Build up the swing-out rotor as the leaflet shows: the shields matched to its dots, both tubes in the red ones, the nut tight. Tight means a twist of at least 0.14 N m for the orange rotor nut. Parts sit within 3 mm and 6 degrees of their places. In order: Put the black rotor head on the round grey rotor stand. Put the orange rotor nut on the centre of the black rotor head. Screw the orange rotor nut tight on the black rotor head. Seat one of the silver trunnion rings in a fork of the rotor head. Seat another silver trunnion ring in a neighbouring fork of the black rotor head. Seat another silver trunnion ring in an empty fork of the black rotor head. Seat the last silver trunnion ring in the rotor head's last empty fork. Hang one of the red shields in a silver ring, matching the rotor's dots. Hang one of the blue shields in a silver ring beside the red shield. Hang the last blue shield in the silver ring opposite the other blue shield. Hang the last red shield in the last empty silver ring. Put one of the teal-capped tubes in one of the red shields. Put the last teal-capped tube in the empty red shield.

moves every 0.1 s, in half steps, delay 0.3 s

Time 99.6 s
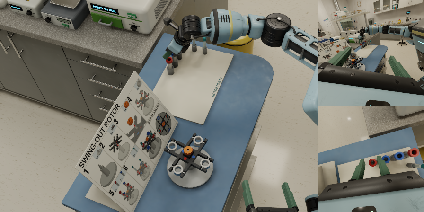C553 R473818547452584524544500590036e576779532 L543766376490506599592537507110e585822290

R500520500
hold
hold
R500500500500500500485
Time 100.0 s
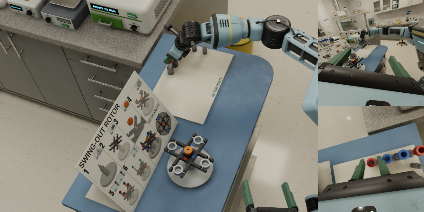C553 R473824547452584524544500590036e577781532 L543766376490506599592537506110e585822290

hold
hold
hold
hold
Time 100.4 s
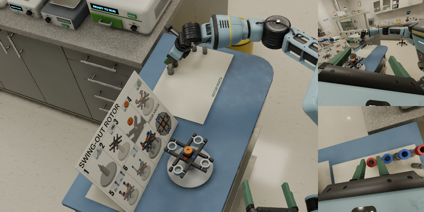C553 R473825547452584524544500590028e577781532 L543766376490506599592537506110e585822290

R500500500500500500492
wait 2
R500484500
R500464500
R501434496
R501414492
R502406473500496500500
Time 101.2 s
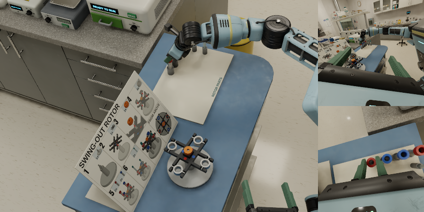C553 R473821547452584524544500590027e577780532 L543766376490506599592537506110e585822290

R502414449500492500500
R503438424502486501500e501472496
R503460407500484500500e501478496
R503480396500482500500
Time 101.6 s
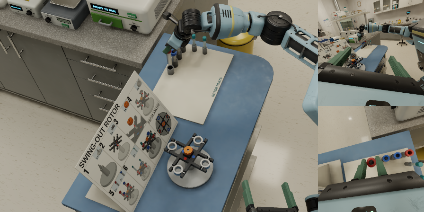C553 R473803541451584522542500591027e576773531 L543766376490506599592538506110e585822290

R505496393501482498500
R505494393500482500500
R503496390498480499500
R503496390498480499500
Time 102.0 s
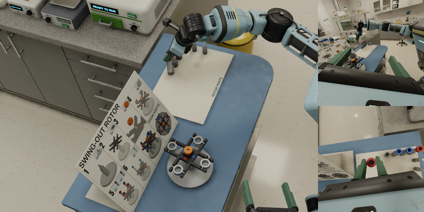C553 R474797520449584516530500596027e575770529 L543766376490506599593537507110e586822290

R505496393500480500500
R505496393500480500500e478490474
R505496393500482500500e473488468
R505494391500482500500e474492467
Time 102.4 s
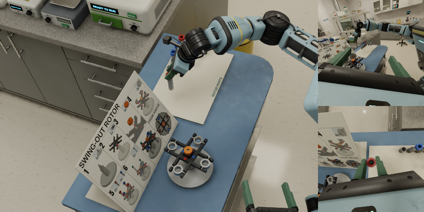C553 R475796496447584508515500599027e571770525 L543766376490506599592537506110e586822290

R505496391500480500500e470490461
R505494393498480499500
R505496393498482499500
R505494393500482500500
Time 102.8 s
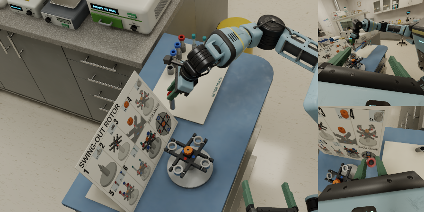C553 R477795472446584501501500600027e565767518 L543765376490506599592538506110e586822290

R505494393500480500500
R505494393500480500500
R507496391500482500500
R506496393499482502500
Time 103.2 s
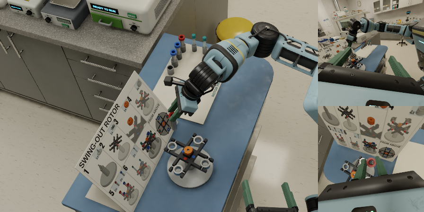C553 R478794451447585494488500599027e560766510 L543765376490506599592537506110e586822290

R504498399499482502500
R503506418500486500500
R504516439500490500500
R501522468500494500500
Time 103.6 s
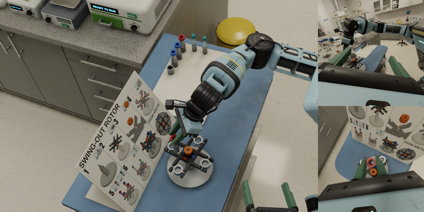C553 R479793427448584486474500597027e554765496 L543766376490506599592537506110e586822290

R500520489
R500512500
hold
hold
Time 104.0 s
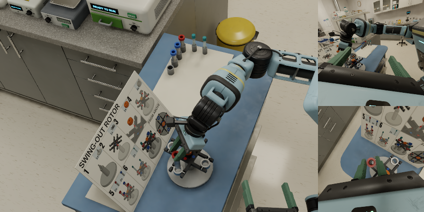C553 R479797416449585483468500595027e551767487 L543766376490506599592537507110e586822290

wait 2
R500502500
R500506500
R498508499
R498510499
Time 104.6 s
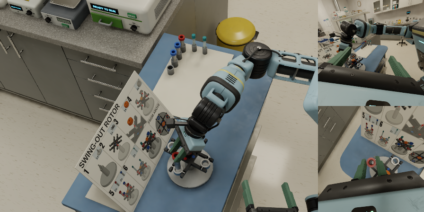C553 R479798416449584483468500595027e551767488 L543766376490506599592537507110e586822290

R500512500
R500512500
R500510500
R500510500
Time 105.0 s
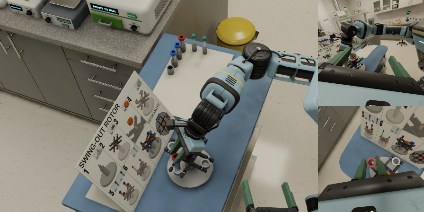C553 R479800416449584483468500595027e551769488 L543766376490506599592537507110e586822290

R500510500
R500510500
R500508500
hold
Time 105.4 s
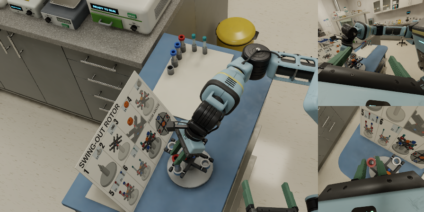C553 R479802416449584483468500595027e551770488 L543766376490506599592537507110e586822290

hold
hold
R500512500e501498503
R502528501
R502544501
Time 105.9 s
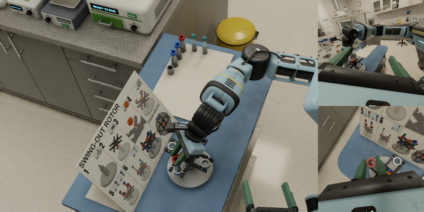C553 R479804416449584483468500595027e551770488 L543766376490506599592537507110e586822290

R502554501
R500550500
R500538500
R503528499
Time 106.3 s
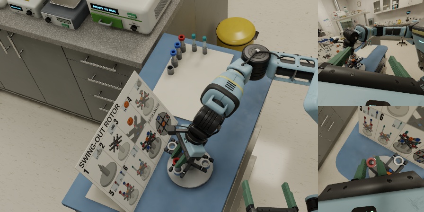C553 R480811416449584483468500595027e551774489 L543766376490506599592537507110e586822290

R501518498
R500508500
hold
hold
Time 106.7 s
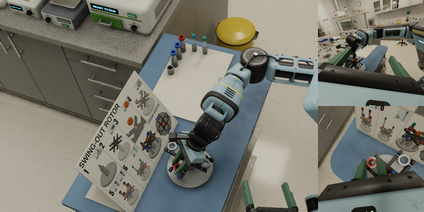C553 R480819416449584483468500595027e551777490 L543766376490506599592537507110e586822290

hold
hold
R500500500500500500511
hold
hold
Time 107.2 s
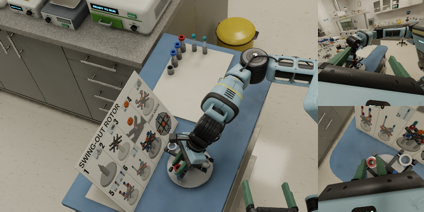C553 R480819416449584483468500595027e551777490 L543766376490506599592537507110e586822290

hold
R499490502
R500476504
R500466528500504500500
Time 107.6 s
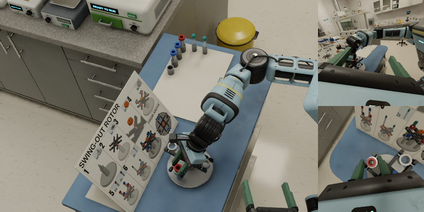C553 R480819416449584483468500595038e551777490 L543766376490506599592537507110e586822290

R499468564500510500497
R499476594500516500500
R497488608500520500500
R498498613501520498500e532496568
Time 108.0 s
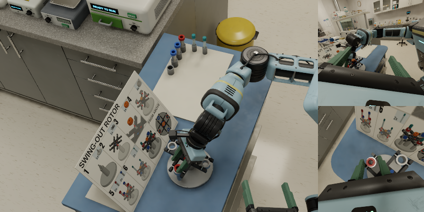C553 R480814421449584484470500595038e552775495 L543766376490506599592537507110e586822290

R498500611501518498500e533496564
R498500611500520500500e536502563
R500502613500520500500e537504559
R498498613500520500500
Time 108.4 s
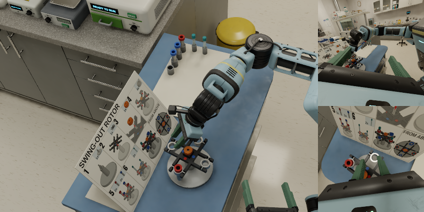C553 R479812441447585491482500598035e557774506 L543766376490506599592537506110e586822290

R498496613500520500500
R498500611500520500500
R498500611500520500500
R500500613500518500500
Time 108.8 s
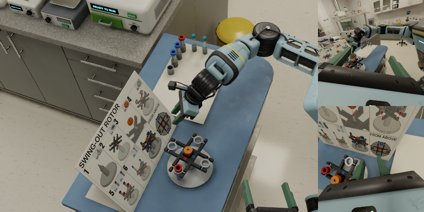C553 R479811469446584499499500600035e567775521 L543765376490506599592538507110e586822290

R500500613500518500500e531496531
R500500613500520500500
R498498611502520501500
R498500611502520501500
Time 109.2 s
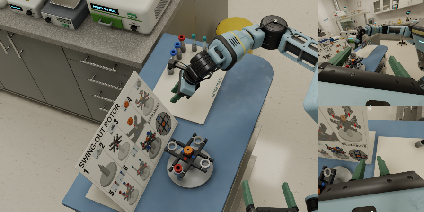C553 R478811494447584507513501599035e575775530 L543766376490506599592537507110e586822290

R500498611500520500500
R500498611500520500500
R500498613500520500500
R500500611500520500500
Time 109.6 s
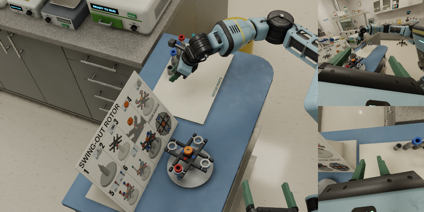C553 R478811518448584515528500596035e580776534 L543766376490506599592537507110e586822290

R499500609500518500500
R500504596502516501500
R499512577502514501500
R500520551500510500500
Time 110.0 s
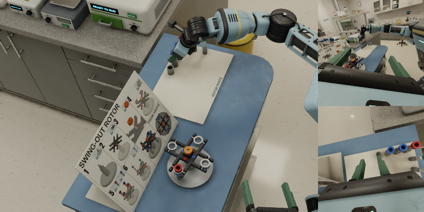C553 R478811540451585521541500591035e581776535 L543766376490506599592537507110e586822290

R500522523e498500499
R500518504
R500506500
hold
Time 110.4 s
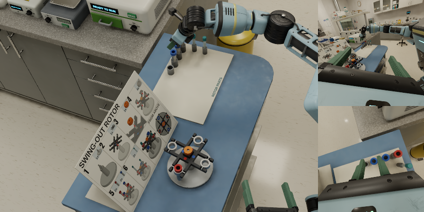C553 R478814558454585526550501587035e580777534 L543766376490506599592537507110e586822290

hold
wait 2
R500512500
R498526499
R498536499502502501500
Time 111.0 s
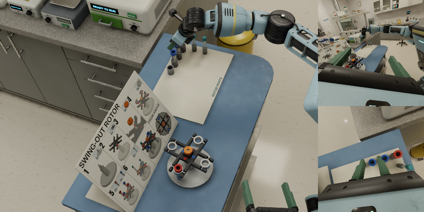C553 R478815558453584527550500587035e580777534 L543766376490506599592537507110e586822290

R498540499
R500532500
R500520500
R500508500
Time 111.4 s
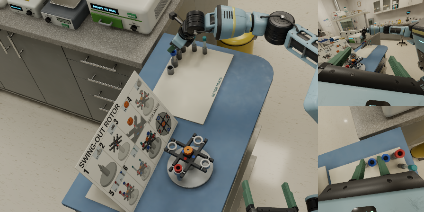C553 R478820558453584527550500586035e580779534 L543766376490506599592537507110e586822290

hold
hold
R500500500500500500486
hold
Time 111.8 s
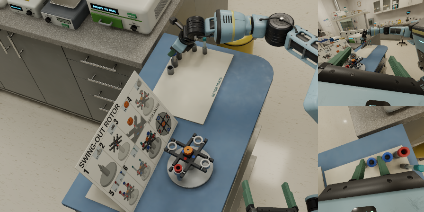C553 R478825558453584528551500586035e580781535 L543766376490506599592537507110e586822290

hold
hold
hold
R500500500500500500492
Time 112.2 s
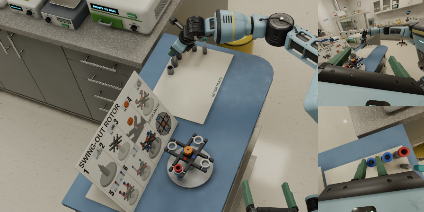C553 R478825558453584528551500586027e580781535 L543766376490506599592537507110e586822290

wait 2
R502484501
R502462501
R501430498
R501408492500498500500
R505408465500494500500
R512426436500488500500
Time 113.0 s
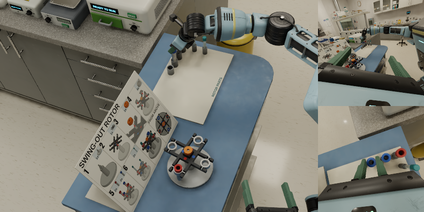C553 R478817558453584528551500586027e580778534 L543766376490506599592537506110e586822290

R515456409500482500500
R518480396500480500500
R519492389500480500500e514494509
R519494389500480500500
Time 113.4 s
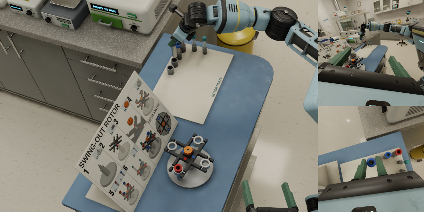C553 R479802548451584525545500589027e581773535 L543766376490506599592537506110e586822290

R521494388498478499500
R521494388498478499500
R519494389501480498500
R519494388501480498500
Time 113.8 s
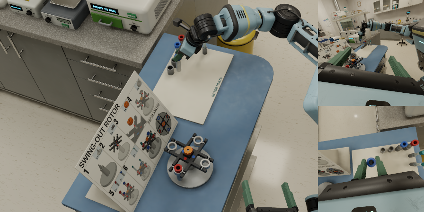C553 R484799524448584517531499595027e584772537 L543766376490506599592537506110e586822290

R519494388500478500500e480490484
R519494389500478500500e479484481
R520492390498480499500
R521492388498480499500
